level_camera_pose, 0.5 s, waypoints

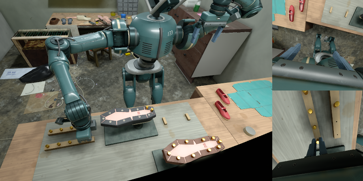R -174 592 247, 0 100 -1, -22 1 98, 10. L 357 280 623, 0 100 0, -98 0 -22, 110. Base. Camera 1541, 5 73 68, 100 -7 0
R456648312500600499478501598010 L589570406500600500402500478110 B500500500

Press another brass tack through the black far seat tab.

R464623314501600499477501597000
